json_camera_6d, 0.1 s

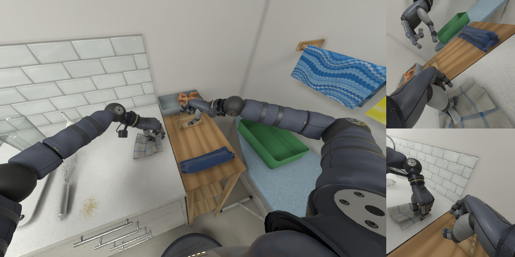R -32 -47 606, -54 55 63, -60 -78 17, 26, tips 15 18 124, 15 75 125, 6 44 74, -10 40 66, -22 39 59. L -173 50 662, 10 67 73, -95 29 -14, 14, tips 15 -26 124, 15 -68 125, 7 -44 74, -10 -40 66, -21 -39 59. Base. Head -20 46. Camera 1443, 0 -70 -72
{"right": {"position": [-0.032, -0.047, 0.606], "rotation": [-0.586, 0.293, -0.755, -0.604, -0.779, 0.167], "gripper": 0.026, "thumb": [0.015, 0.018, 0.124], "index": [0.015, 0.075, 0.125], "middle": [0.006, 0.044, 0.074], "ring": [-0.010, 0.040, 0.066], "little": [-0.022, 0.039, 0.059]}, "left": {"position": [-0.173, 0.050, 0.662], "rotation": [0.309, 0.680, -0.665, -0.946, 0.291, -0.143], "gripper": 0.014, "thumb": [0.015, -0.026, 0.124], "index": [0.015, -0.068, 0.125], "middle": [0.007, -0.044, 0.074], "ring": [-0.010, -0.040, 0.066], "little": [-0.021, -0.039, 0.059]}, "base": [0.000, 0.000, 0.000], "head": [-0.350, 0.797]}

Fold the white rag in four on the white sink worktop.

{"right": {"position": [-0.032, -0.048, 0.606], "rotation": [-0.586, 0.293, -0.755, -0.604, -0.779, 0.167], "gripper": 0.026, "thumb": [0.015, 0.018, 0.124], "index": [0.015, 0.075, 0.125], "middle": [0.006, 0.043, 0.074], "ring": [-0.010, 0.040, 0.066], "little": [-0.021, 0.039, 0.059]}, "left": {"position": [-0.159, 0.047, 0.665], "rotation": [0.309, 0.680, -0.664, -0.946, 0.291, -0.143], "gripper": 0.014, "thumb": [0.016, -0.027, 0.124], "index": [0.015, -0.067, 0.125], "middle": [0.007, -0.044, 0.074], "ring": [-0.010, -0.041, 0.066], "little": [-0.021, -0.039, 0.059]}, "base": [0.000, 0.000, 0.000], "head": [-0.350, 0.797]}
